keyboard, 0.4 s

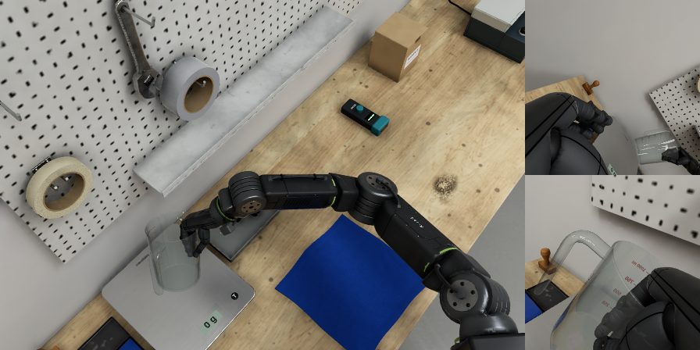R -183 1023 439, -19 84 -51, -94 -1 33, 0, tips 13 30 104, 18 40 105, 3 40 103, -11 40 102, -23 48 91. L -38 927 -69, 8 -3 100, 95 -29 -9, 81, tips 13 10 103, 18 -89 104, 3 -89 105, -11 -90 102, -24 -88 86. Camera 1232, -2 85 53, 100 3 0

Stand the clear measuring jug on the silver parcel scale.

R> a11 f17 s19 i16 q3 thumb 1 0 0
